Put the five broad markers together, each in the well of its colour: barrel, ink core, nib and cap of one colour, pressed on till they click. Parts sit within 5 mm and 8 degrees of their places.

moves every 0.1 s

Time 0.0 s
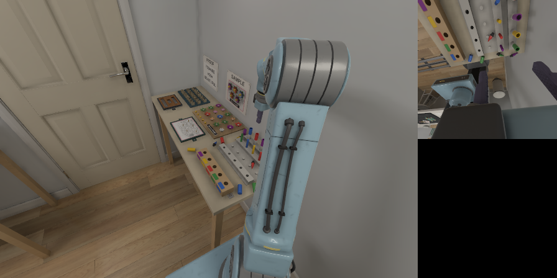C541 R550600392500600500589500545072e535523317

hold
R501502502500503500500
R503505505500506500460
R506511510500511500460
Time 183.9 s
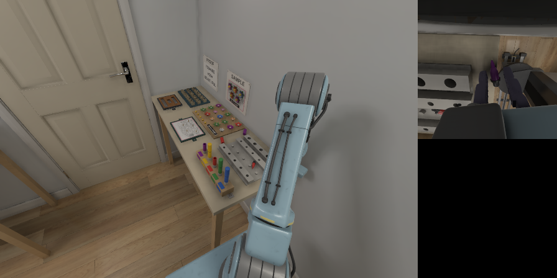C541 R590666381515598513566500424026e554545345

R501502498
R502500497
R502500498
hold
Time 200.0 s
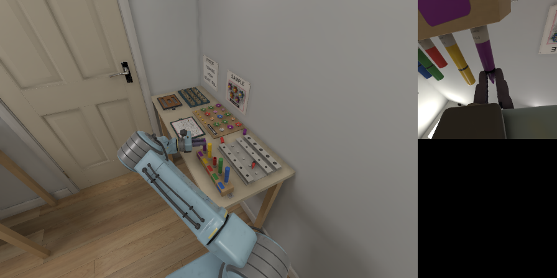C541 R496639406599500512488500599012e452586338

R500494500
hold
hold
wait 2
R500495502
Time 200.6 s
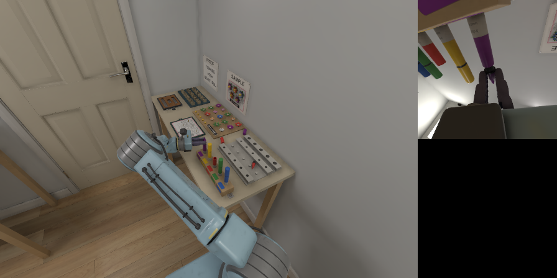C541 R496639406599500512488500599012e452585338

R501492505
R503492510
R504495515
R504497515
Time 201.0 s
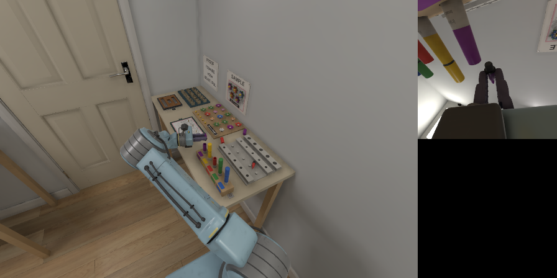C541 R498636411599500512488500599012e454585340

R503499512
R502499508
R501499505
R500500502
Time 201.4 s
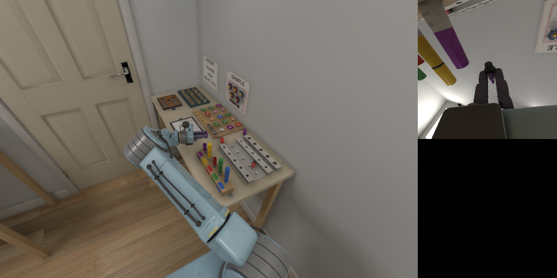C541 R498635414599500512488500599012e455587342

hold
R500500500
hold
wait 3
R498501493500500499500
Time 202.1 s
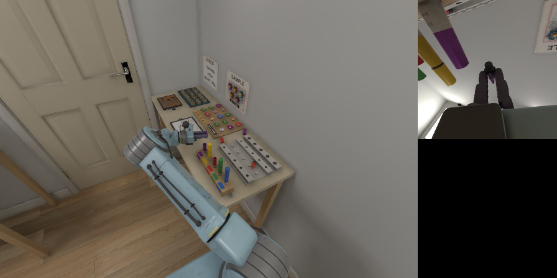C541 R498635414599500512488500599012e455587342

R496502486500500498500
R495503483
R496503485500501499500
R497503489500501499500
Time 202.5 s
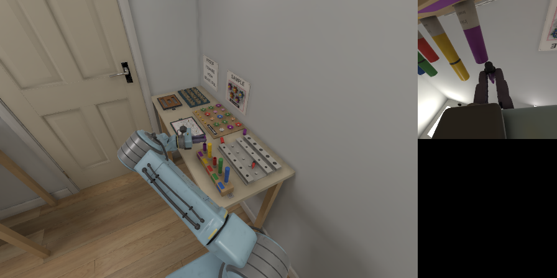C541 R496636407599498512488500599012e452586338

R498503494
R500503498
R500504499
R500504500
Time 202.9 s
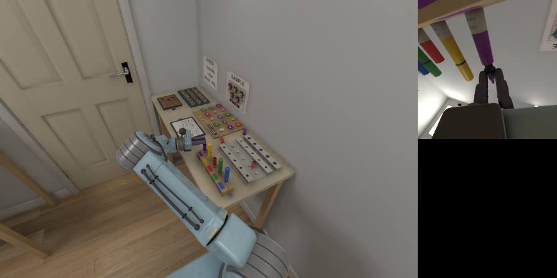C541 R496638406599497512488500599012e452586338

R500504500
R500505500
R500507500
R500508500
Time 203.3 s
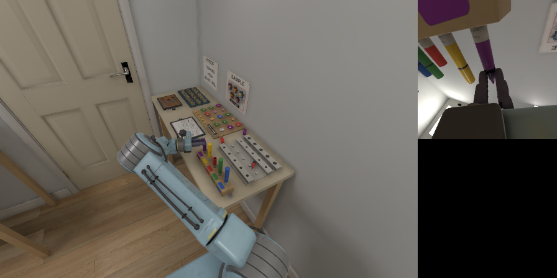C541 R496640406599497512488500599012e451588338

R500509500
R500508500
R500510500
hold
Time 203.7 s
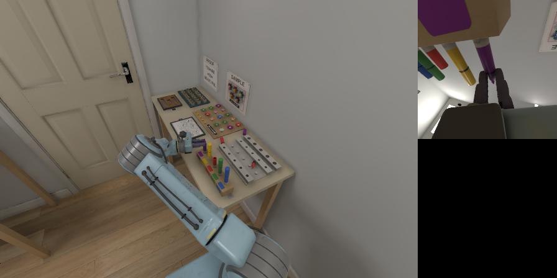C541 R496641406599496512488499599012e451590339

hold
R499504500
R500499500
R500495500
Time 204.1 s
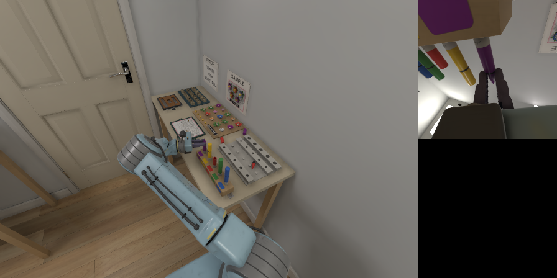C541 R496641406599497512488500599012e451589338

R500492500
R500493500
hold
hold
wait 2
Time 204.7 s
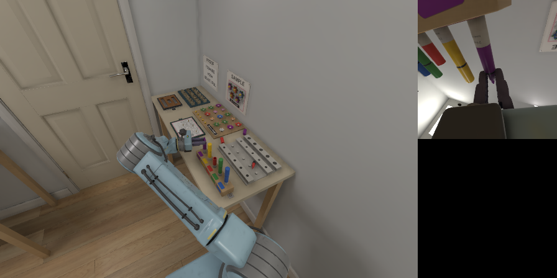C541 R496639406599497512488500599012e451587338

R499504500
R500508500
R500508500
R500504500500499500510
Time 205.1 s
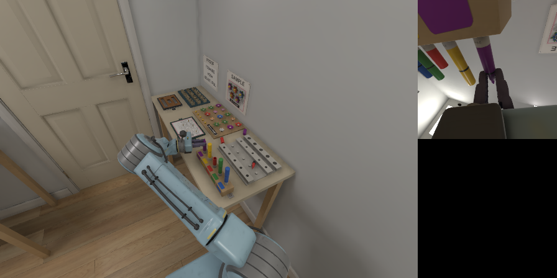C541 R496641406599497512488500599013e451589338

R500501500500500500508
R500501500500500500500
hold
R499500500
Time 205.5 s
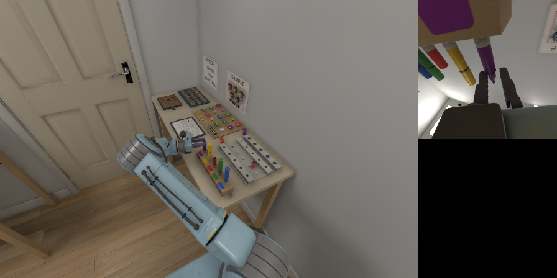C541 R496641406599497512488500599020e451589338

R495495498
R491488497
R490480497500501501500
R493478499500502502508
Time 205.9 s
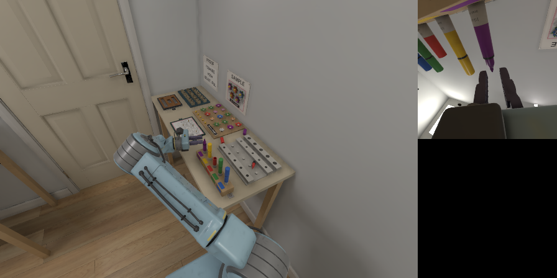C541 R493635405599498511489500599020e450586336

R498478502500505505500
R504481506499508509500
R511486510500513514500
R516492512501517517500
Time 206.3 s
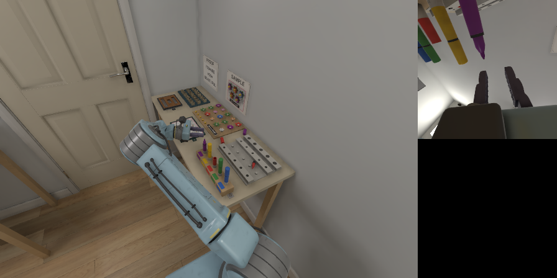C541 R495628408599514496504500600028e456580339

R519498514502519520500
R520503515503520522500
R521507517505521523500
R521510518507522522500
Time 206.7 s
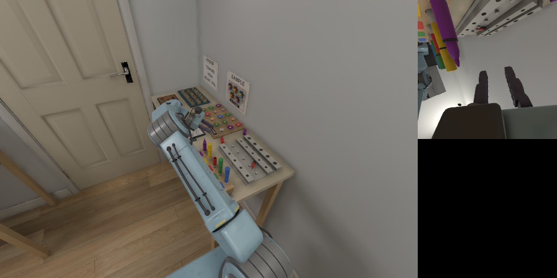C541 R504630415584545470534500594028e470579352

R521511517509521521500
R521512518511521520500
R521512519513521519500
R520515519514522519500
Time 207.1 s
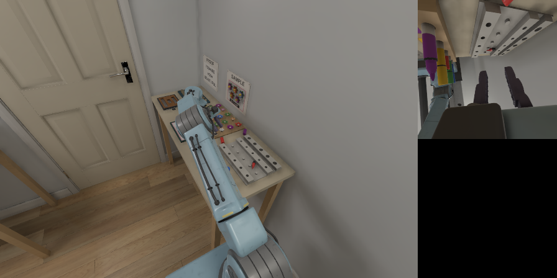C541 R513635423554572458562500578028e488580364

R521515520515522518500
R522514521517521516500
R521515522518521514500
R521514522519521513500
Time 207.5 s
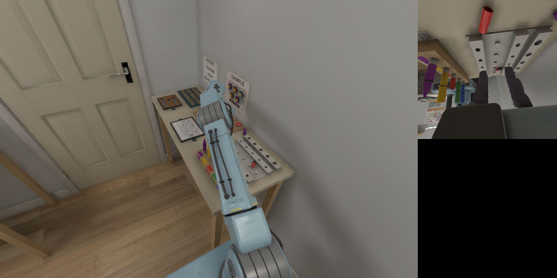C541 R522641432523591466584500555028e505579369

R522515524520521512500
R523514524522521510500
R522514524522521508500
R523514524523522506500
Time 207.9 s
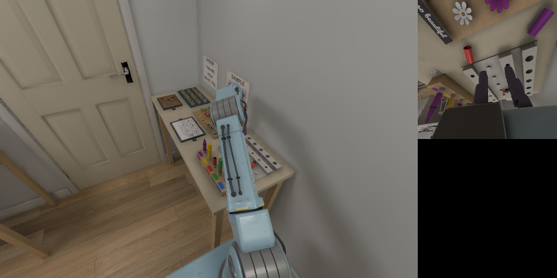C541 R531647442502600493597500525028e515574369

R525514524523521504500e507491497
R524514524523521503500
R525514524523521501500
R526513523522520499500
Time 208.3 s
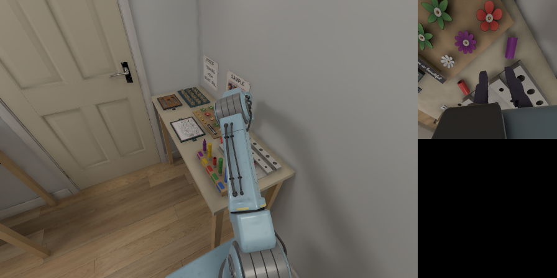C541 R542653453501597526600501493028e518572368

R522512520519517497500
R517511516516514497500
R511509510511510497500
R507507506506506497500
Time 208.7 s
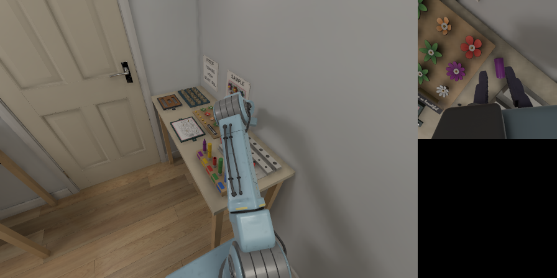C541 R549658459511589543597500474028e518573369

R504505503503503498500
R502504502502501499500
hold
hold
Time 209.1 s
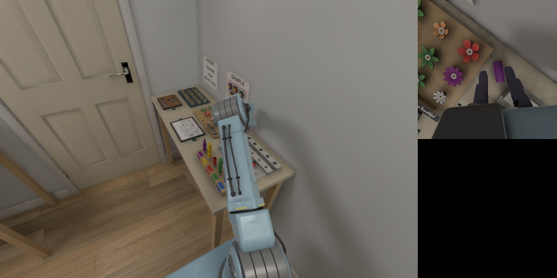C541 R550659460513588545596500473028e517575370

hold
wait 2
R502504496
R504509493500501500500
R503513494
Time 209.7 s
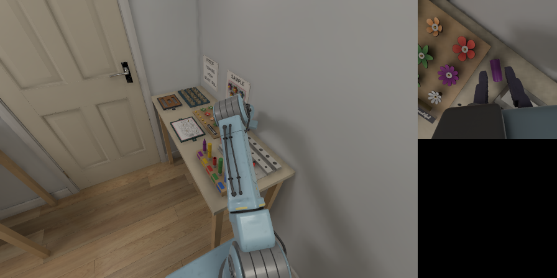C541 R551661458514588545596500472028e518574370

R501516498
R500513500
R500508500
R502503499
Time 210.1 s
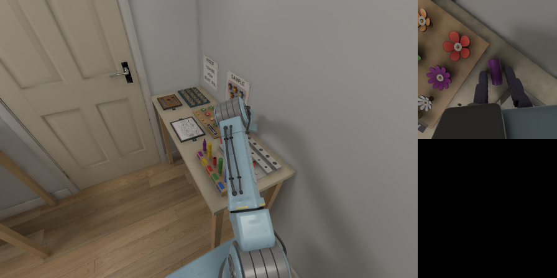C541 R551666457513588545596500472028e518577371

R503501499
R503500500
R501500500
hold
R500500500500500500483
